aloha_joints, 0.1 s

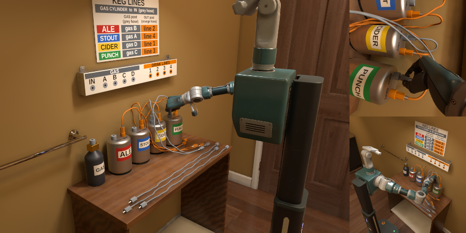R joints 53 70 -68 90 29 -23 -7, 653 -420 225, 58 -54 -61, 71 71 5, 4, tips 15 34 124, 16 60 125, 7 45 63, -10 43 56, -22 42 51. Torso joints 785. Base. Camera -152 961 727, 46 -83 -32, -87 -49 1
[0.923, 1.218, -1.189, 1.573, 0.498, -0.405, -0.122, 0.04, 0.015, 0.034, 0.124, 0.016, 0.060, 0.125, 0.007, 0.045, 0.063, -0.010, 0.043, 0.056, -0.022, 0.042, 0.051, 0.785, 0.000, 0.000, 0.000]

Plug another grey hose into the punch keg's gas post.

[0.901, 1.208, -1.189, 1.550, 0.483, -0.389, -0.111, 0.00, 0.023, 0.072, 0.103, 0.024, 0.024, 0.104, 0.007, 0.046, 0.063, -0.011, 0.044, 0.056, -0.022, 0.042, 0.051, 0.785, 0.000, 0.000, 0.000]
